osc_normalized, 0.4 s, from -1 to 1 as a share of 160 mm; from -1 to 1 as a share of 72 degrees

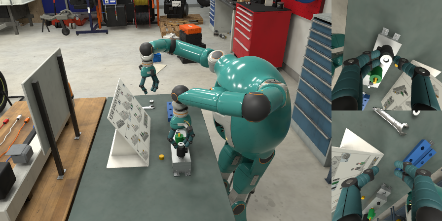R 419 -297 178, 0 1 -100, -93 -37 0, 34, tips 0 -26 145, 12 25 147, -12 25 147. L 417 179 132, 0 -1 -100, 100 7 0, 28, tips 0 23 146, 12 -22 147, -12 -22 147. Base. Camera 755 1065 830, -26 -83 -49, -95 32 -4

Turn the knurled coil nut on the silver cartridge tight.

[0.000, 0.000, 0.000, 0.000, 0.000, 0.000, 0.47, 0.000, 0.000, 0.000, 0.000, 0.000, 0.000, 0.000, 0.000, 0.000, -0.003, 0.006, 0.004, -0.002, 0.005, 0.694, 0.55, 0.000, 0.000, 0.000, 0.000, 0.000, 0.000, 0.000, 0.000, 0.000, 0.000, 0.000, 0.000]
